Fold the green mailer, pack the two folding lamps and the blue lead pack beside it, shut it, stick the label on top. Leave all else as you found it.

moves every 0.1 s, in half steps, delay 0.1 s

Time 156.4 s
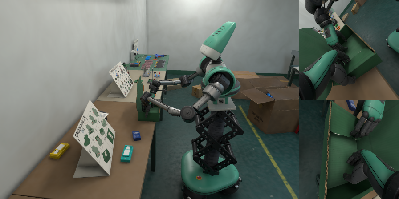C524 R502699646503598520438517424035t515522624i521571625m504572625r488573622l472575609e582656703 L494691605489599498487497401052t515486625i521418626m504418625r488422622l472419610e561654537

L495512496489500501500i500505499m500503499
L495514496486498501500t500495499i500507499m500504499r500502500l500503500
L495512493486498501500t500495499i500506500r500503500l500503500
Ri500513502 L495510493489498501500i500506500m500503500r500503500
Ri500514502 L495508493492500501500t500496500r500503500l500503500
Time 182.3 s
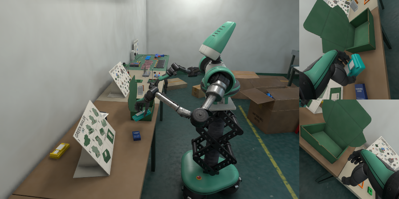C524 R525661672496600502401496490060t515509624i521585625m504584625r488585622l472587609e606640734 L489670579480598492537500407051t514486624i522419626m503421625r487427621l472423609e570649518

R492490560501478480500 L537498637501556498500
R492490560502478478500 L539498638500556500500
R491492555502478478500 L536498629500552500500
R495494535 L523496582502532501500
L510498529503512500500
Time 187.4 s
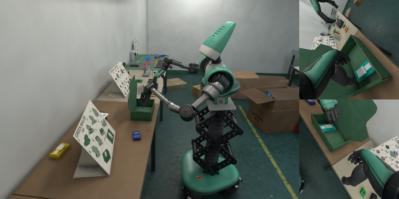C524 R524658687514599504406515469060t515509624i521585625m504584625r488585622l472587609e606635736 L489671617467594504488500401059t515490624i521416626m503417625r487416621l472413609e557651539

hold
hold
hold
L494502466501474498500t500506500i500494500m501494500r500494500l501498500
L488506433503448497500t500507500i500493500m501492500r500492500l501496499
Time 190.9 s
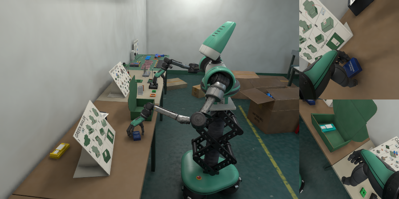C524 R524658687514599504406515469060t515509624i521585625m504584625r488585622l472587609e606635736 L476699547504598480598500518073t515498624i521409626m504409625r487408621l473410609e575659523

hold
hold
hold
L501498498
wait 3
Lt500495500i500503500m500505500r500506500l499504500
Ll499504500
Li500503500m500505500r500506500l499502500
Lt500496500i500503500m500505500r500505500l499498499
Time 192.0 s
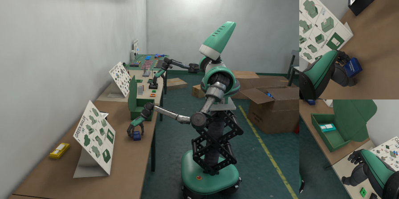C524 R524658687514599504406515469060t515509624i521585625m504584625r488585622l472587609e606635736 L476699547504598480598500518065t515493624i521412626m504414625r487414621l473417611e575659523

Lt500496500i500503500m500505500r500505500l499497498
Lt500496500i500503500m500505500r500505500l499496498
Lt500496500i500504500m500505500r500505500l499492498
Lt500496500m500505500r500505500
Lt500496500i500504500m500505500r500505500
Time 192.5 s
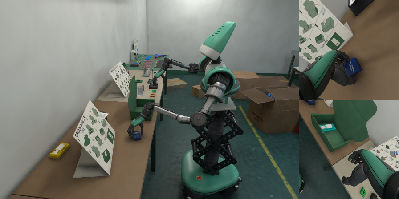C524 R524658687514599504406515469060t515509624i521585625m504584625r488585622l472587609e606635736 L476699547504598480598500518053t515487624i521417626m504421625r487422621l472412610e575659523

Lt500496500i500504500m500505500r500505500
Lt500501500i500505500m500505500r500505500
Li500505500m500500499r500499500
Li500506500
Li500506500
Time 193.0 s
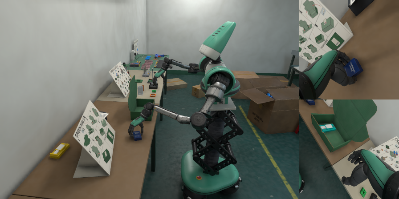C524 R524658687514599504406515469060t515509624i521585625m504584625r488585622l472587609e606635736 L476699547504598480598500518049t515488624i521424626m504424625r487424621l472410609e575659523

Li500501500
Lt500494499i500502499m500501500
Lt500492499i500502499r500501500
Li500504499m500502500
hold
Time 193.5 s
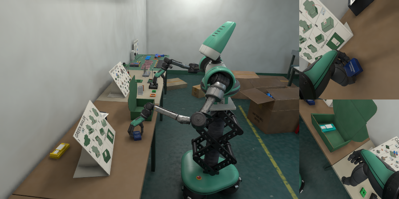C524 R524658687514599504406515469060t515509624i521585625m504584625r488585622l472587609e606635736 L476699547504598480598500518046t515486624i521425625m504424625r487424621l472410609e575659523

hold
L502476501
L502452501
L500428500
L500418500
L500406500
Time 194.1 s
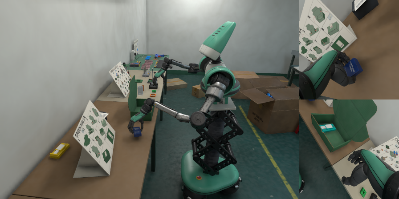C524 R524658687514599504406515469060t515509624i521585625m504584625r488585622l472587609e606635736 L476686547503598480598500518046t515486624i521425625m504424625r487424621l472410609e573656522

L503406505500504500500
L510428532498520499500
L519458565498538499500
L526482591500554500500
L531494604501564498500
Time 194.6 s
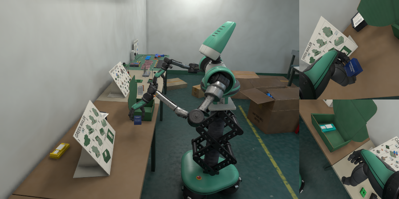C524 R524658687514599504406515469060t515509624i521585625m504584625r488585622l472587609e606635736 L480671558498598479600500494046t515486624i521425625m504424625r487424621l472410609e570653522

L532500609501568498500
L532500609500568500500e494502508
L532498609502568501500e488500511
L532498609503568500500
L530498611501568498500t501495500
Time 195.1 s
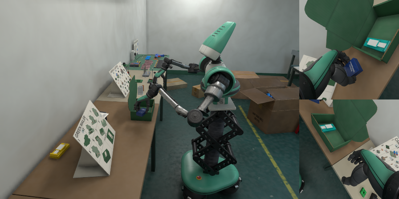C524 R524658687514599504406515469060t515509624i521585625m504584625r488585622l472587609e606635736 L488671587487598483579500438046t515486624i521425625m504424625r487424621l472410609e568654524

L529500609501566498500
L530500611503566500500
L530500608503568500500
L530498608502568501500
L530498608500568500500
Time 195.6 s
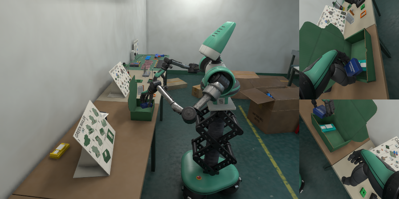C524 R524658687514599504406515469060t515509624i521585625m504584625r488585622l472587609e606635736 L495671615480598493529500404047t516486624i521425625m504425625r487424621l472410609e561654536

L530498608501566498500
L527498600501562498500
L517498564502540501500
L507498524
hold
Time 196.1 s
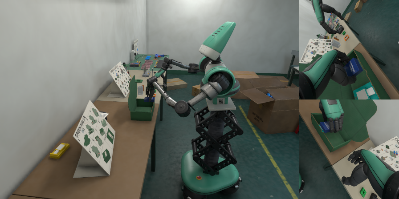C524 R524659688514599504406515469060t515509624i521585625m504584625r488585622l472587609e606635736 L501671635479598502488499401047t516486624i521425625m504425625r487424621l472410609e554651550

L500498497
L496500499
L469512506
L445524509
L444540508
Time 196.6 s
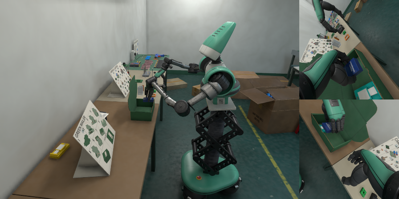C524 R524658687514599504406515469060t515509624i521585625m504584625r488585622l472587609e606635736 L495673636480598502488500401047t516486624i521425625m504425625r487424621l472410609e553650553

L459552505
L479566503
L494572501
L500568500
L501558498
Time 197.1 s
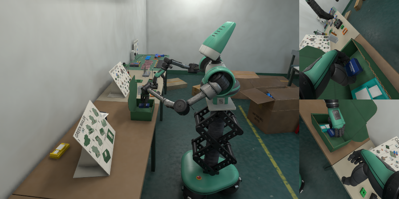C524 R524658687514599504406515469060t515509624i521585625m504584625r488585622l472587609e606635736 L490690637480598502488500401047t516486624i521425625m504425625r487424621l472410609e554653556

L499544492
L500532484
L498518477
L498510475
L497506472
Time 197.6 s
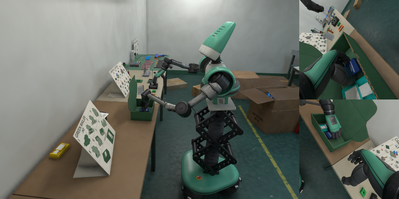C524 R524658687514599504406515469060t515509624i521585625m504584625r488585622l472587609e606635736 L489697633479598502488500401046t516486624i521425625m504425625r487424621l472410609e556655554

L497504472
L498502483
L498500493
hold
hold
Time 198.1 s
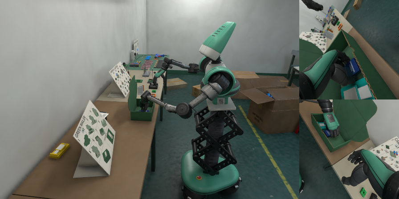C524 R524658687514599504406515469060t515509624i521585625m504584625r488585622l472587609e606635736 L489698629479598502488500401046t516486624i521425625m504425625r487424621l472410609e557656552

Lt500496500i500503500
Lt500499500i500501500m500501500
Lt500501500i500499500m500499500r500499500
Lt500501500i500499500m500498500r500498500l500499499
Lt500502500i500498500m500498500r500497500l500498499
Lt500502500i500498500m500498500
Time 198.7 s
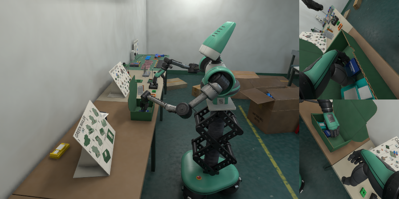C524 R524658687514599504406515469060t515509624i521585625m504584625r488585622l472587609e606635736 L489698629479598502488500401049t516487624i521423626m504423625r487423621l472410609e557656552

Lt500503500l499498499
Ll499499500
hold
Lt500502500l499500500
L501498498l499500500
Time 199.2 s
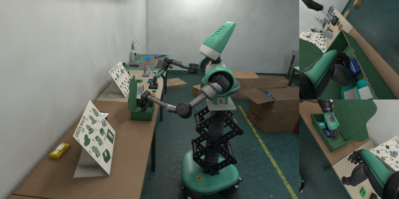C524 R524658687514599504406515469060t515509624i521585625m504584625r488585622l472587609e606635736 L489698629479598502488500401052t516489624i521422626m504422625r487421621l472411609e557656552

L501484498t500502500l500502500
L501468498l501504500
L503452500
L504444501t500499500i500498500m500498500r500497500
L510434500t500497500l500502500
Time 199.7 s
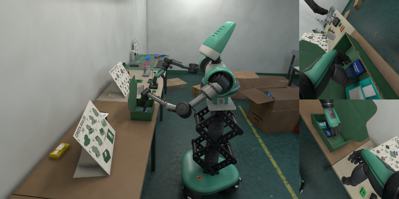C524 R524658687514599504406515469060t515509624i521585625m504584625r488585622l472587609e606635736 L489689629479598502488500401054t516490624i521421626m504421625r487421621l472415609e556654551

L513424500i500498500l500501500
L514418499m500499500
L514424499t499499500
L510452500
L504482501
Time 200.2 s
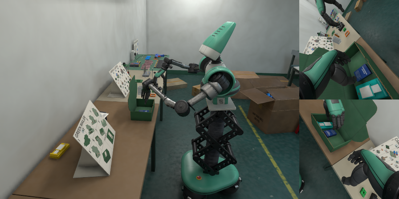C524 R524658687514599504406515469060t515509624i521585625m504584625r488585622l472587609e606635736 L492671629479598502488500401053t515488624i521419626m504419625r487419621l472417610e553649549

hold
hold
L510488459499476494500
L522478420499452489500
L528474396497440485500
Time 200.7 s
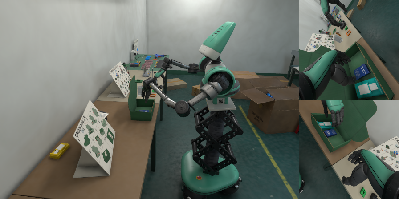C524 R523659688514599504406515469060t515509624i521585625m504584625r488585622l472587609e606635736 L494669621483598499505499400053t515487624i521419626m504419625r487419621l472417610e556651542

L530474398497438485500
L529474399497438485500
L529474399497438485500
L529474399497438485500
L527474398498438483500
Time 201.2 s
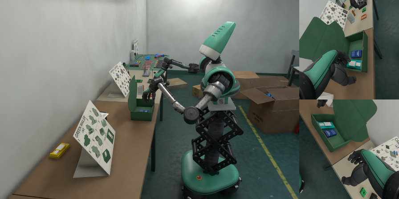C524 R524658687514599504406515469060t515509624i521585625m504584625r488585622l472587609e606635736 L502662594498600492556494417053t515487624i521419626m504419625r487419621l472417610e566650523

L527474398498440483500
L525476404497444485500
L517484439498464490500
L506494477498484496500
hold
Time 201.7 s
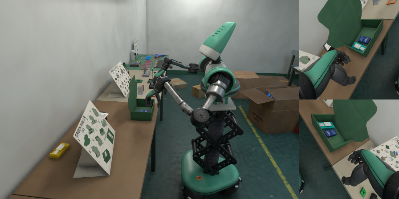C524 R524658687514599504406515469060t515509624i521585625m504584625r488585622l472587609e606635736 L507657576511599493582487445053t515487624i521419626m504419625r487419621l472417610e573647513

L499500502498500499500
R500498500 L500498500
R500490500e498492499 L501490498e500486497
R500478500e501482496 L501478498e503472497
R503462500e502470494 L501462498e507458498
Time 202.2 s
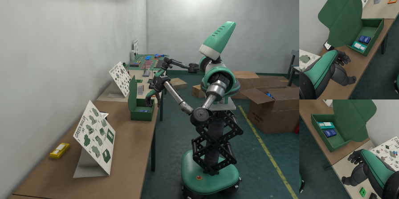C524 R523656687514599504406515469060t515509624i521585625m504584625r488585622l472587609e606634736 L507655576512599492582486445053t515487624i521419626m504419625r487419621l472417610e573644512

R503452500e502462491 L502452501e506452502
R502444501e499458492 L502444501e503446503
R500446500e499456492 L500446500e503448503
R498450499e501458493 L500452500e504452501
R498456499e502460494 L500456500e506454502
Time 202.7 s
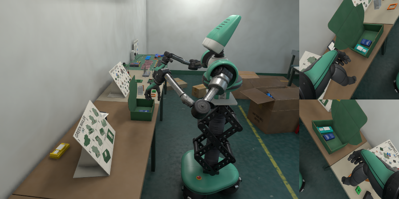C524 R524643687514599504406514469060t515509624i521585625m504584625r488585622l472587609e606623734 L508642576512599492582486445053t515487624i521419626m504419625r487419621l472417610e573631513

R500458500e504460495 L500458500e507454501
R502460501e504458495 L500458500e507454501
R500458500e502458494 L500458500e506454502
R500458500e502458494 L500458500e506454502
R500456500e502458494 L500456500e504454501
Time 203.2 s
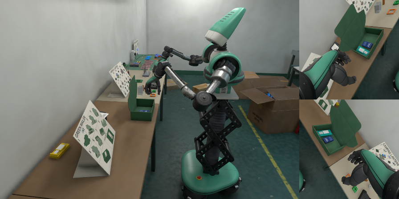C524 R524631687514599504406515469060t515509624i521585625m504584625r488585622l472587609e607612732 L507630576512599492582486445053t515487624i521419626m504419625r487419621l472417610e575618514

R500458500e502460494 L500458500e504456501
R500460500e502460494 L500462500e504456501
R500468500e504462495 L500470500e508458499
R500480500e504472495 L500480500e508468499
R500494500
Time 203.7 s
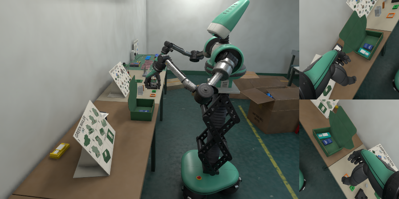C524 R524622687514599504406515469060t515509624i521585625m504584625r488585622l472587609e608602731 L507621576512599492582486445053t515487624i521419626m504419625r487419621l472417610e576608514

L500500500
hold
hold
hold
B500501501
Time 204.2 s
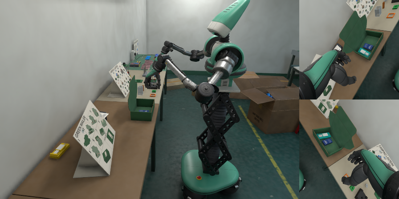C524 R524623688514599504406515469060t515509624i521585625m504584625r488585622l472587609e608602731 L507622576512599492582486445053t515487624i521419626m504419625r487419621l472417610e576607514

B502505508
B504512519
B506521532
B507529544
B509537554
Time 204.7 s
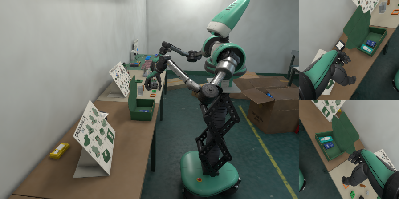C524 R515623672514599505409514462060t515509624i521585625m504584625r488585622l472587609e595602721 L508621559512599493586486452053t515487624i521419626m504419625r487419621l472417610e582607502

B511542563
B512547570
B512550576
B512553579
B512554581
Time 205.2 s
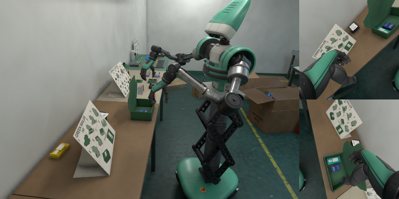C524 R496623616512599509422515440060t515509624i521585625m504584625r488585622l472587609e561602684 L518622505514599497596486475053t515487624i521419626m504419625r487419621l472417610e604607469

B512554580
B512552578
B511548573
B510543567
B509538558
